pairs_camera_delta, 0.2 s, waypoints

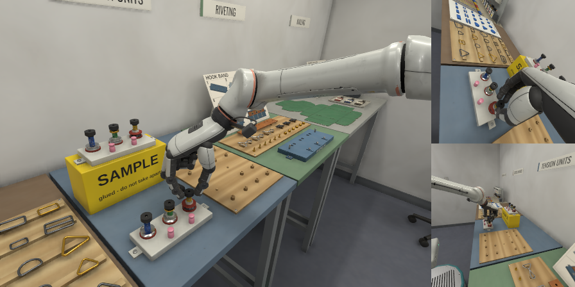R -68 118 616, -5 91 42, -100 -2 -7, 22, tips 21 44 177, 34 87 178, 9 88 178, -14 57 94, -31 55 84. Camera 441, 5 -91 -42

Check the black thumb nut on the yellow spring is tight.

position x=+0 y=+0 z=+0 grip=-4 thumb thumb_x=+0 thumb_y=-1 thumb_z=+0 index index_x=+0 index_y=-5 index_z=+0 middle middle_x=+0 middle_y=-5 middle_z=+0 ring ring_x=+0 ring_y=+1 ring_z=+0 little little_x=+1 little_y=+0 little_z=-1
